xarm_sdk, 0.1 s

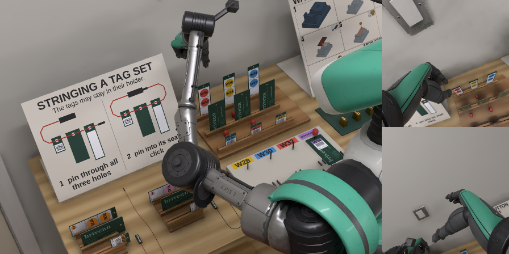R 458 -237 1324, 80 49 -34, 59 -75 31, 96, tips 15 -12 123, 21 106 124, 4 106 125, -13 107 122, -28 104 102. L 608 -78 1082, -7 -22 -97, -97 25 2, 7, tips 15 -31 125, 16 -63 125, 6 -44 75, -10 -40 66, -21 -39 60. Camera -266 766 1995, 54 -49 -69, -71 -70 -7
right.set_servo_cartesian([457.7, -237.0, 1323.8, 137.6, -62.4, 77.1])
right.set_gripper_position(850)
right.move_thumb(14.9, -12.0, 123.1)
right.move_index(21.1, 105.6, 124.2)
right.move_middle(3.9, 106.3, 125.3)
right.move_ring(-12.6, 106.7, 121.6)
right.move_little(-28.1, 104.3, 102.2)
left.set_servo_cartesian([607.6, -77.7, 1081.9, 179.1, -13.5, -104.3])
left.set_gripper_position(64)
left.move_thumb(15.2, -31.0, 124.6)
left.move_index(15.6, -62.5, 125.0)
left.move_middle(6.1, -44.1, 74.7)
left.move_ring(-9.7, -40.1, 66.4)
left.move_little(-21.2, -38.9, 59.7)

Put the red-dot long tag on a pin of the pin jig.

right.set_servo_cartesian([457.4, -236.8, 1323.8, 137.5, -62.4, 77.2])
left.set_servo_cartesian([618.3, -78.3, 1056.2, 177.1, -7.9, -108.0])
left.move_thumb(15.3, -30.8, 124.6)
left.move_index(15.5, -63.1, 125.1)
left.move_middle(6.1, -44.0, 74.7)
left.move_ring(-9.7, -40.2, 66.4)
left.move_little(-20.6, -38.9, 60.0)
